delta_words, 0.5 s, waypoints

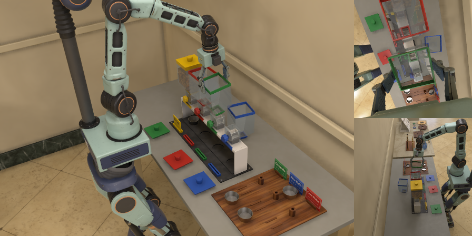R 97 826 1433, 8 99 14, 89 -13 43, 99. Base. Camera 1945, -4 57 82, 100 8 0

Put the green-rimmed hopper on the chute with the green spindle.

R right 2 down 10 near 2 tipleft 1 close 6 B500500500
